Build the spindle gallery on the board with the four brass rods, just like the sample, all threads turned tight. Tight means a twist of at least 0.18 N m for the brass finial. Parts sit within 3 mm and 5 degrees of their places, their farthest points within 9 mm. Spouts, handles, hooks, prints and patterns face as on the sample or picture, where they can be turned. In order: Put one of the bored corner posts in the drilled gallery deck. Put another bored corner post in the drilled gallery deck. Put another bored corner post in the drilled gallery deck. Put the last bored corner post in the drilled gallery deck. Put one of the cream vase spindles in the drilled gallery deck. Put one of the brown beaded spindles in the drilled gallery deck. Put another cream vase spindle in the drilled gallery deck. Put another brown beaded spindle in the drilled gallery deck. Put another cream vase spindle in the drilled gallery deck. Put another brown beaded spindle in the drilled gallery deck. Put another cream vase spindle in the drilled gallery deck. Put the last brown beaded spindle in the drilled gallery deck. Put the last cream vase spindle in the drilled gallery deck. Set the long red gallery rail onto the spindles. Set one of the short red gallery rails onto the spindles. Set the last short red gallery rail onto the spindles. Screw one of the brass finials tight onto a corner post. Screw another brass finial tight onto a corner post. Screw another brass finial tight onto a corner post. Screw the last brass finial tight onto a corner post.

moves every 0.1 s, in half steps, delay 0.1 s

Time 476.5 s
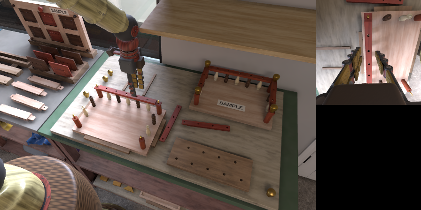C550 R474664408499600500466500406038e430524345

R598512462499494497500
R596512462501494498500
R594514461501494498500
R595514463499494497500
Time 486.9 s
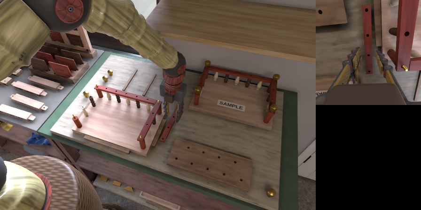C550 R509689393500600500409500542038e455542347

R496522498500500500472
R496524498
R499518497
R499508497
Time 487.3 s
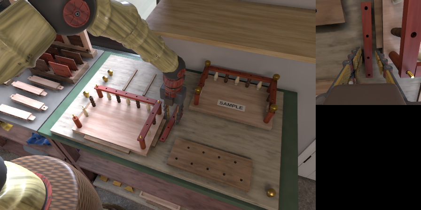C550 R509693393500600499409500542035e457544348

hold
hold
hold
hold
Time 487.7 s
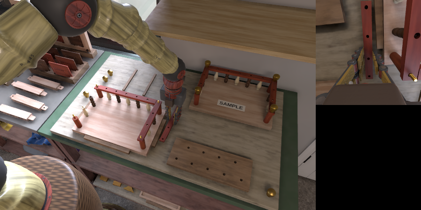C550 R509694393500600500409500542021e457545348

hold
R496492498
R496486498
R498468499
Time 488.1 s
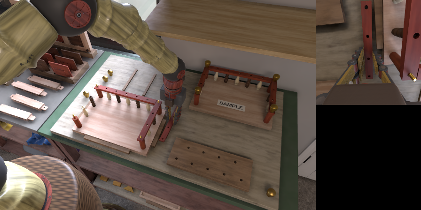C550 R509694393500600500409500542021e457545348

R498448499
R494418500500496500500
R486400498500490500500
R474406500500478500500
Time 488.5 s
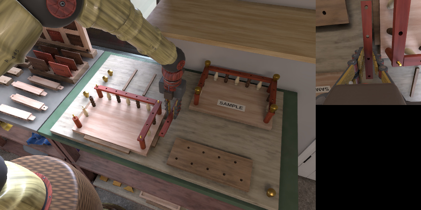C550 R508681393500600500408500540021e453539345

R464428503499468502500
R459452505499464502500
R457466504499462502500
R456476501500462500500
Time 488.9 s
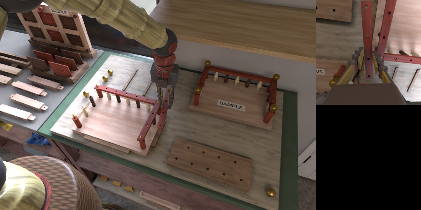C550 R502668394500600500402500521021e444529341

R456480501500462500500
R455486503500462500500
R457488504500460500500
R457490504499460502500
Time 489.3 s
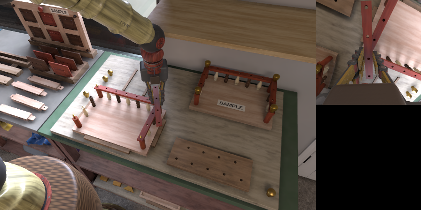C550 R492664395500600500401500488021e438525339

R458490502499462502500
R456492501500462500500
R455490503500462500500
R455490503500462500500
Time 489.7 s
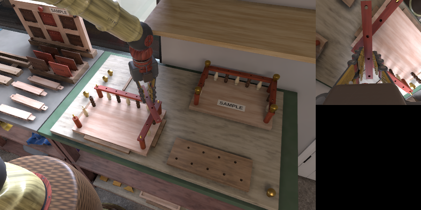C550 R483663396500600500408500460021e433522338

R457492504500462500500
R458492502499462502500
R460492503499464502500
R474492500502478501500
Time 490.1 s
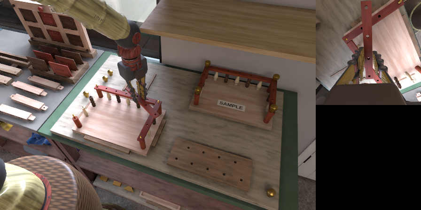C550 R475662397500600499421500438021e428520337

hold
hold
hold
R482496501500484500500
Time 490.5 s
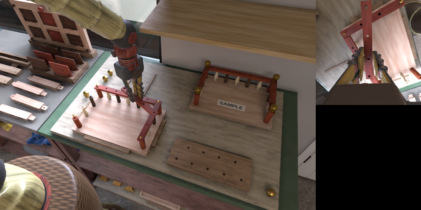C550 R472662397500600500428500431021e427519336

R462492504500468500500
R454490503500462500500
R454490503500462500500
R458490502500462500500
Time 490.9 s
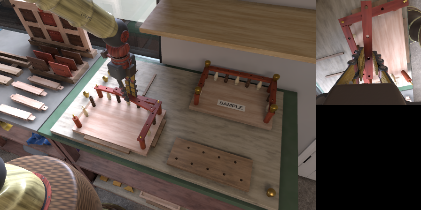C550 R464661398500600500445500417021e423518336

R458490502500462500500
R458490502499462502500
R457492504499462502500
R457492504500462500500
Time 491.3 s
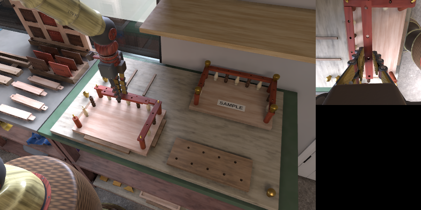C550 R456659399500600500471500404021e419516334

R458492502500462500500
R458490502502462501500
R458490502501462503500
R458490502499462502500
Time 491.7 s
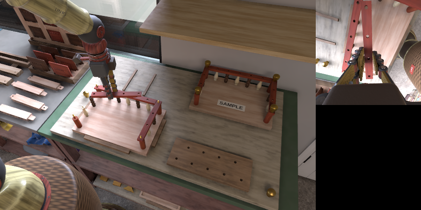C550 R447658400500600500500500400021e415515333

R457492504500462500500
R457492504500460500500
R458492502500462500500
R458490502500462500500
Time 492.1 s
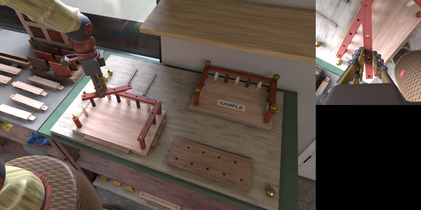C550 R437657401501600500529499404021e411514332

R458490502499462502500
R460492503501462503500
R460492503502462501500
R458492502500462500500
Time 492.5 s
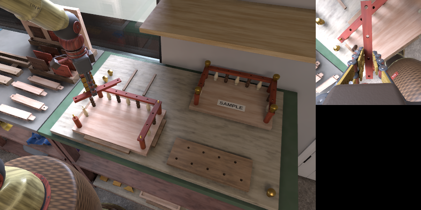C550 R428656402500600500555500416021e407513331

R458490502499462502500
R460492503499462502500
R460496503500462500500
R460504503502462501500
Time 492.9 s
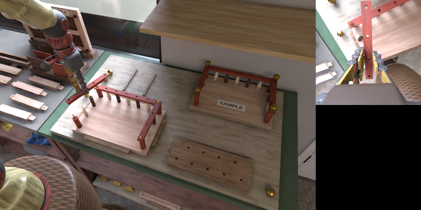C550 R419655403500600499576499435021e404512330

R460512503501462503500
R465526501499466502500
R471540501500474500500
R483542499502484501500
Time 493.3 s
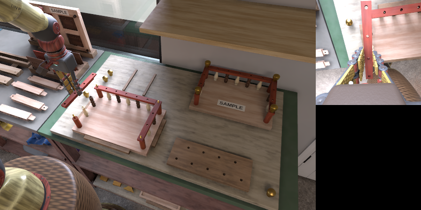C550 R412658404500600499590500456021e401513332

R494534498502492501500
R502516496
hold
hold
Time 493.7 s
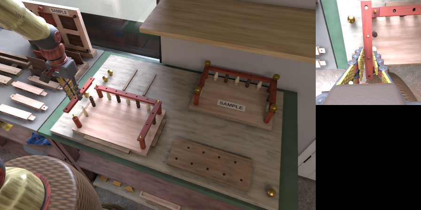C550 R409666404500600500593500463021e401516337

hold
hold
hold
R503498499
hold
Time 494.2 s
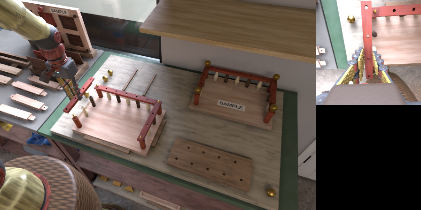C550 R409666404500600500593500463021e401516337

hold
R503496497
hold
hold
R509500493
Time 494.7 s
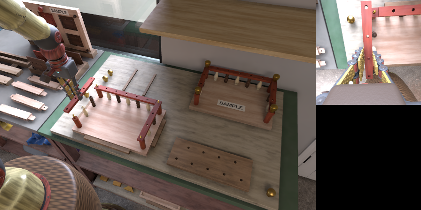C550 R410666404500600500593500463021e401516337

R518502488
R523504486500498500500
R523504486
R515506491
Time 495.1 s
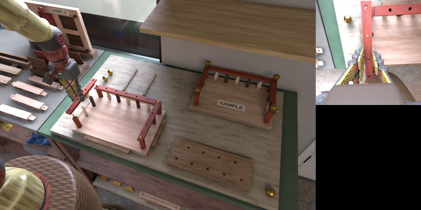C550 R413666403500600500593500463021e403516337

R506506496
R501510498
R501516498
R499522497
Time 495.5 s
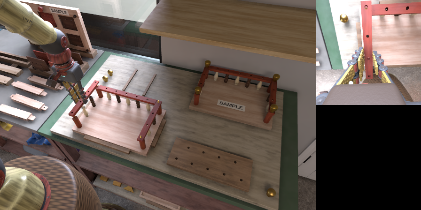C550 R415669402500600500593500464021e403517338

R500524496
R500526496
R502528494
R502520494
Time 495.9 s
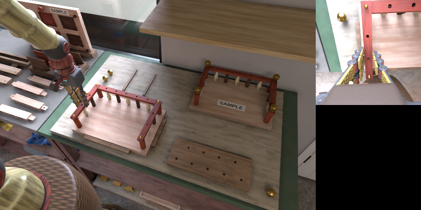C550 R414674402500600500593500464021e404520341

hold
hold
R502508496500500500517
R503500499
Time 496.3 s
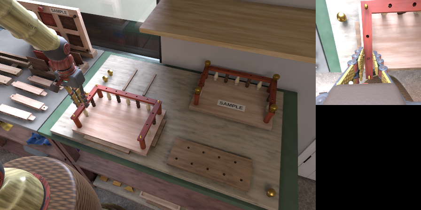C550 R414674402500600500593500464021e404520342

R503498499
hold
hold
hold
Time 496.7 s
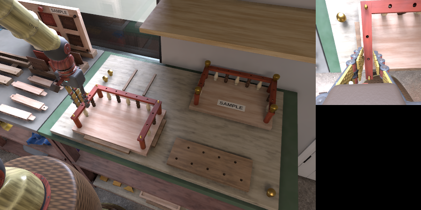C550 R415675402500600500593500464029e404520342

hold
R501492498
R500478500
R498464504500498500500
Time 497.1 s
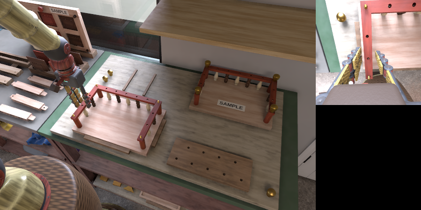C550 R415674402500600500593500464038e404520342

R495454517500490500500
R491458533500482500504
R486478550500476500500
R481502561500470500500
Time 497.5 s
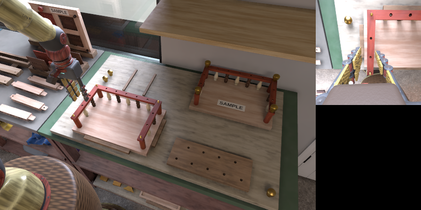C550 R413666406500600500596500471038e403517339

R480518570500468500500
R480522570500468500500
R479526567500466500500
R480530563502468501500
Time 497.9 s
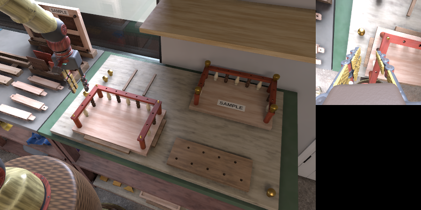C550 R409669421501600499600499493042e402522350

R486542550502474501500
R492550536502482501500
R497544518502490501500
R500528504
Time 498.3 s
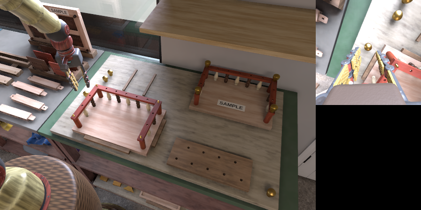C550 R405678432501600499599500513042e401531363

R502512496
hold
R501496498502500501500
hold
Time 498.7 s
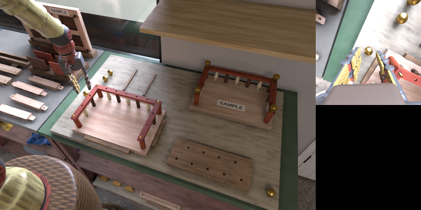C550 R405683433500600499599500515042e401534365

R503500499
R503508497
R502520494
R502532496
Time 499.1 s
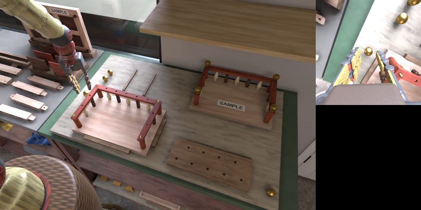C550 R405684433500600500599500515042e401534365

R501536498500500500472
R501530498
R502518496
R502508496
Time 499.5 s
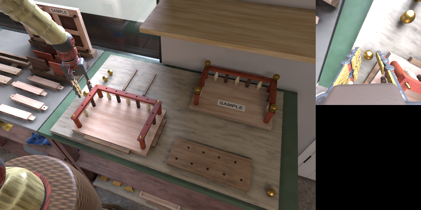C550 R405691433500600499599500515042e401538369

hold
hold
hold
hold
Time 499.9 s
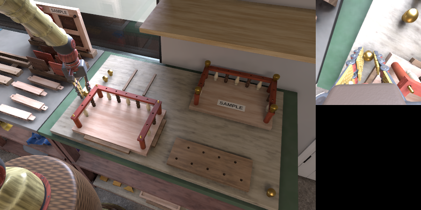C550 R405693433500600500599500515025e401539370

hold
R501492498
R502486496
R502472494
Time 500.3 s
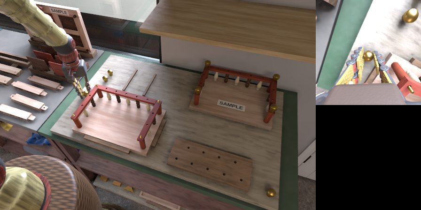C550 R405692433500600500599500515025e401539370

R504454491500496500500
R504432476500488500500
R503422456500480500500
R502434436500472500500
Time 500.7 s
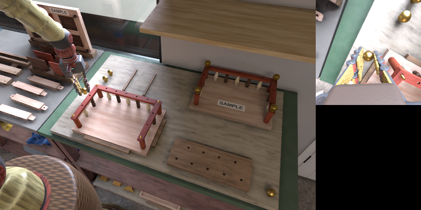C550 R405684431500600500598500519024e401533364

R504452428500466500500
R505464424497464501500
R504468426497464501500
R504472426498464499500
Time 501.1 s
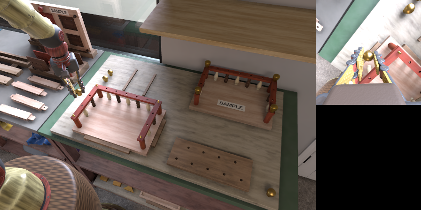C550 R406672416500600501591500541024e401522349

R503472424498464499500
R503470424498464499500
R504468426500466500500
R505472431498468499500
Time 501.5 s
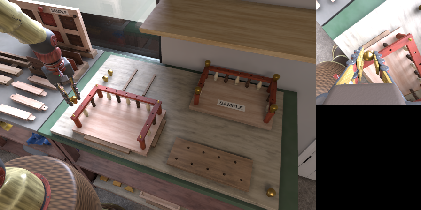C550 R406667402500600500579500561024e400516335

R504476439498472499500
R503482456497478501500
R502488473497486501500
R503492486
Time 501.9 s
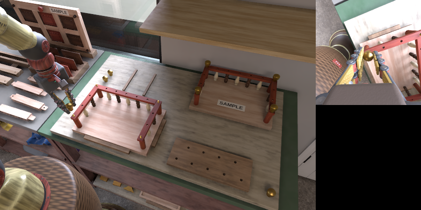C550 R407662388500600501562500579024e399511322

R502496496500498500500
R501496498
hold
hold
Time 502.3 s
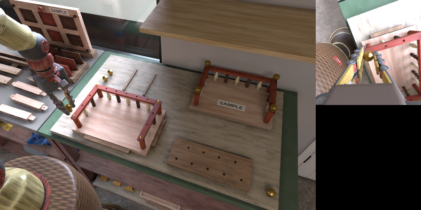C550 R407662386500600500559500581024e399511321

hold
R506508496
R508520492
R508520492
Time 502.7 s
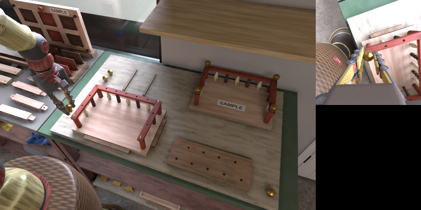C550 R407662386500600500559500581024e399511322

R504514495
R502512496
R501512498
R501508498
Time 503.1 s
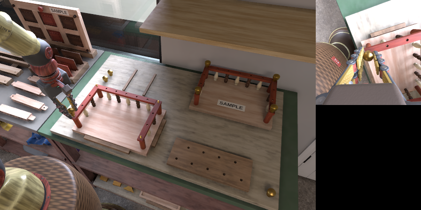C550 R408667385500600500559500581024e400513325

R503506497
R503502497
hold
hold
